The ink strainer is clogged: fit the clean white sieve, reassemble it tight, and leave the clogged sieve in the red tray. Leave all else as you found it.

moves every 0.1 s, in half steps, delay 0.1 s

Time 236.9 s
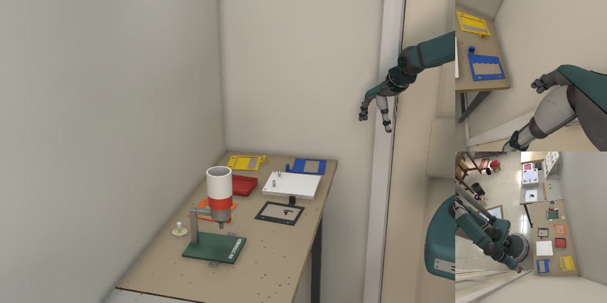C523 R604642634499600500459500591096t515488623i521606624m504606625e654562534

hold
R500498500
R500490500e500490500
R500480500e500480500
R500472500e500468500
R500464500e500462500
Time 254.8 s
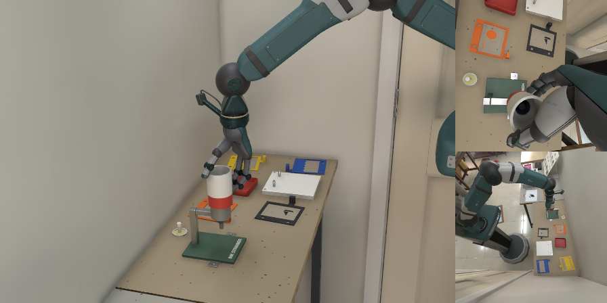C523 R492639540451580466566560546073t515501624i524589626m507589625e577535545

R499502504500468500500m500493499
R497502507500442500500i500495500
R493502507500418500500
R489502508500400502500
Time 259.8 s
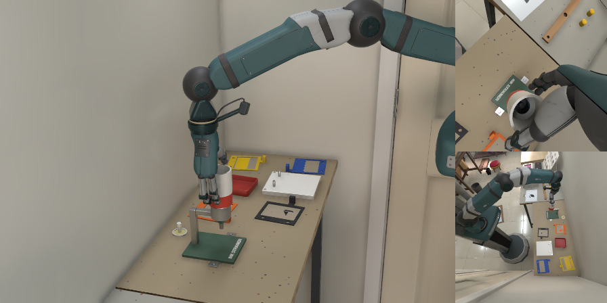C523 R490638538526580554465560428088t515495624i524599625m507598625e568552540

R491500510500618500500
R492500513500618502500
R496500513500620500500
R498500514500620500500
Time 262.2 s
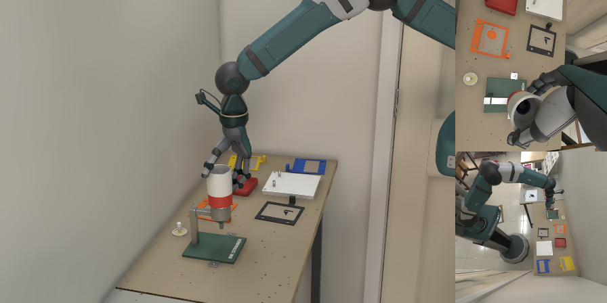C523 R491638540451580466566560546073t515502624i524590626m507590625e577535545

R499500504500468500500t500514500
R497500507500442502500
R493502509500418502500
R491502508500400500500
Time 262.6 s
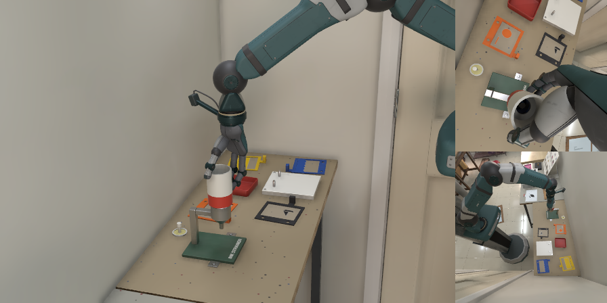C523 R491638540464580452549560564072t516503624i523589625m506590625e577536546

R489500506500392500500
R487500504498390502500
R488500502498390502500
R488500500498388502500
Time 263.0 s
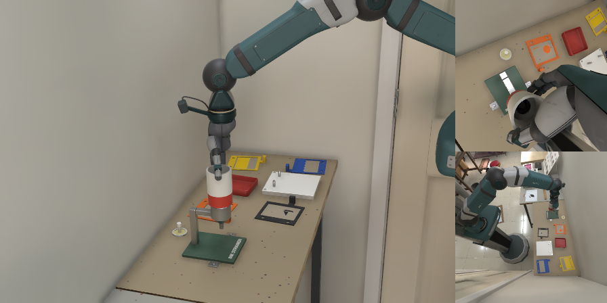C523 R491638540508580440491560579072t516503624i523589625m506589625e574541549

R487502496498384502500t498513501i500496501
R489500494500382502500
R490500491500382500500
R494502489500382500500
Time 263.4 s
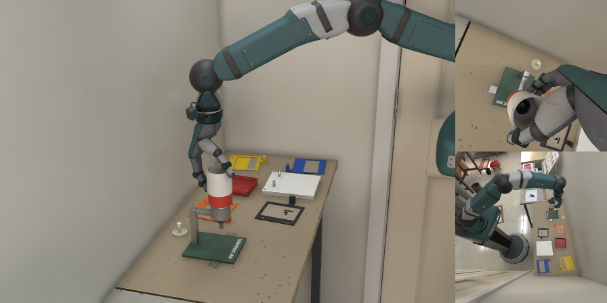C523 R490638540546580461439560552072t516502625i523589626m506589625e570549548

R496502489500382500500
R500502488500380498500
R502502488500378498500t497514500
R504502489500378498500
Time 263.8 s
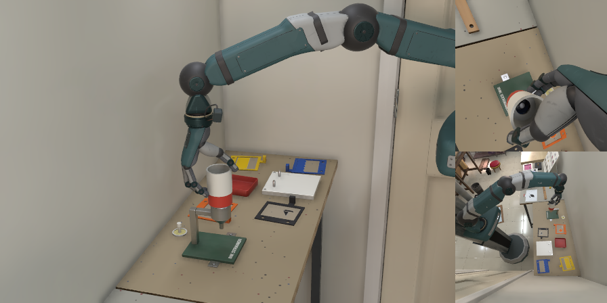C523 R490638539559580509421560488072t516502625i524589626m507589625e567556545

R509502490500380498500
R511502492500380498500
R511502494500380498500
R512502498500380498500
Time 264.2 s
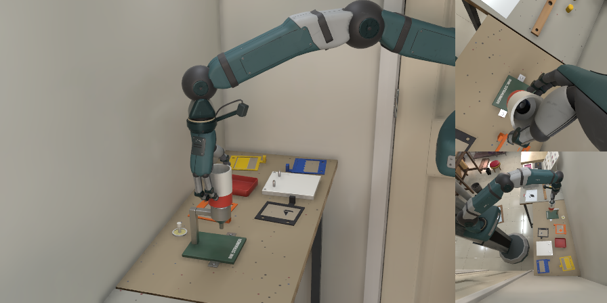C523 R490638538530580552459560431072t515503625i524589626m507589625e568553541

R512502500500382498500
R512502502500384498500
R511502504500386498500
R509502507500390498500
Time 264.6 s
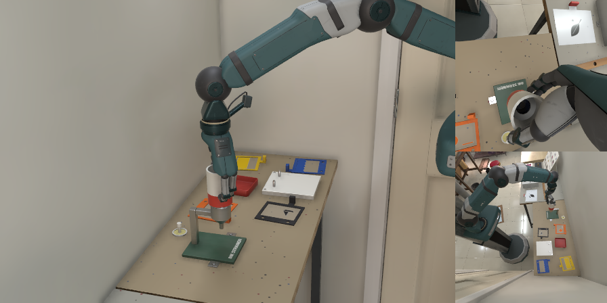C523 R491637539475580555532560427072t515503625i524589626m507589625e572545539

R507502507500400500500
R505502507500424500500
R503502504500452500500
R500502502500476500500
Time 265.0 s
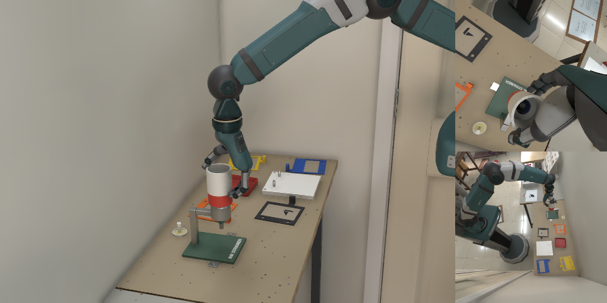C523 R492637539448580530570560460072t514503625i524589626m506589625e575538540

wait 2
Rt500510500i500497500m500495500
Rt500503500i500499500m500498500
Rt500499500i500501500m500501500
Rt500497500i500503500m500504500
Rt500497500i500504500m500504500
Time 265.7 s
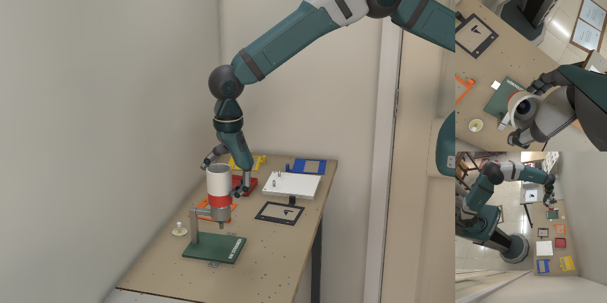C523 R492637539446580526572560465073t514501624i524590626m507590625e576538541

R500502500m500503500
Ri500501500
Rm500501500
R500500500500502500500t500498500i500502500m500505500
R500498498500514500500i500503500
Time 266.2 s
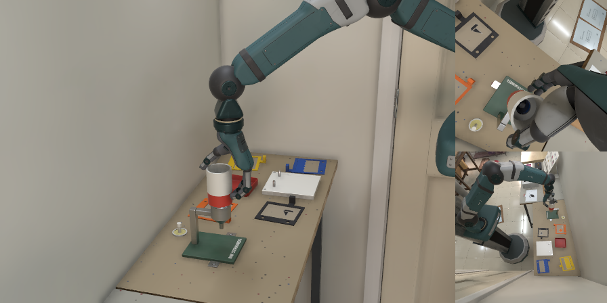C523 R492638539446580526572560465080t514498624i524593626m507594625e576538541

R497498496500530500500i500503499
R495498495500560500500t501499500i500502499
R493498493500586500500
R491498493500602500500i500502500
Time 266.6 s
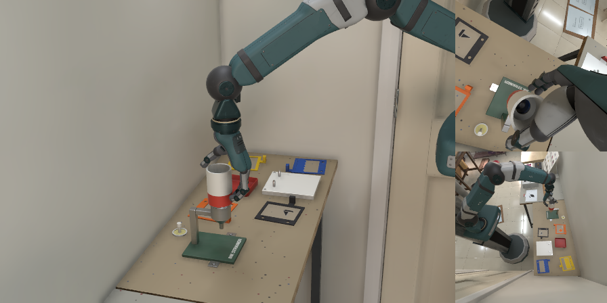C523 R491638539451580535565560454086t514496624i524596626m507598625e575540540

R489500494500610500500
R487500496500614500500
R488500500500614500500
R489500504500616500500
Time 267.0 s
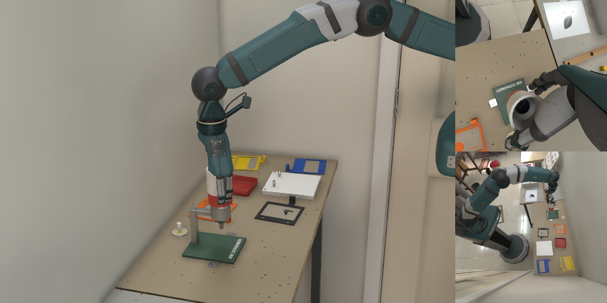C523 R491637538495580560507560420088t515496624i524599625m507598625e570548539

R489500506500618502500
R489500508500620502500
R489500510500620500500
R492500513500618500500
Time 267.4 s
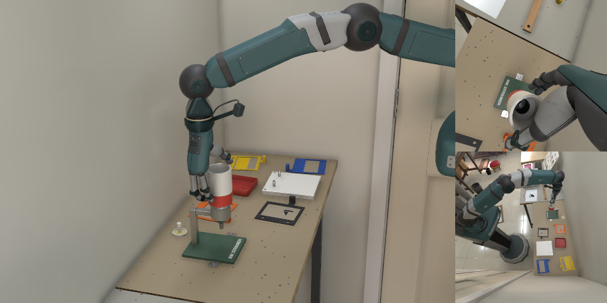C523 R490637539538580547451560437088t515496624i524599625m507598625e567555542

R496500513500618500500
R500500514500620502500
R502500514500620502500
R504498513500616500500
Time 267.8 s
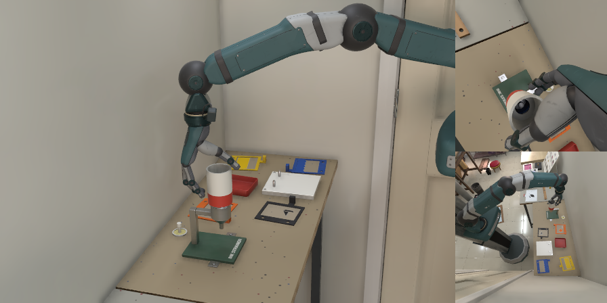C523 R490637539560580495421560507088t515496624i524599625m507598625e567555546

R506498511500616500500
R510500509500616500500
R511500506500614500500
R513500504500612500500
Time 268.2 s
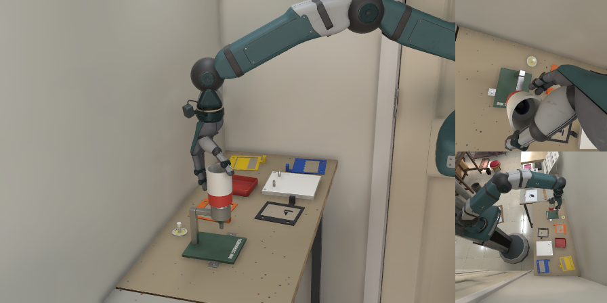C523 R490637540535580451454560565088t515496624i524599625m507598625e571546549

R512500502500610500500
R512500500500610500500
R512500498500608500500t500501500i500499500m500499500
R511500496500602500500t500506501i500497501m500496501
